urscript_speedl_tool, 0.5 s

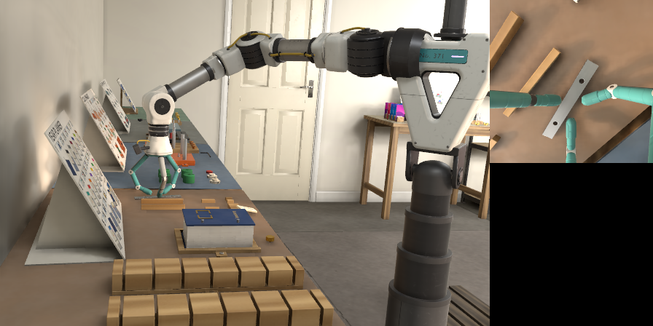R -239 435 1522, 1 100 1, -37 0 93, 34, tips 0 -23 168, 20 12 167, -21 12 167. Base. Camera 1222, 1 19 98, 100 -6 0

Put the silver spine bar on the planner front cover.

speedl(in_tool([0.000, -0.001, 0.006, 0.00, 0.00, 0.00]), a=5)
rq_move(213)
set_thumb([0.000, 0.008, -0.001])
set_index([-0.006, -0.003, 0.000])
set_middle([0.006, -0.003, 0.000])
set_base([0.000, 0.000, 0.000])
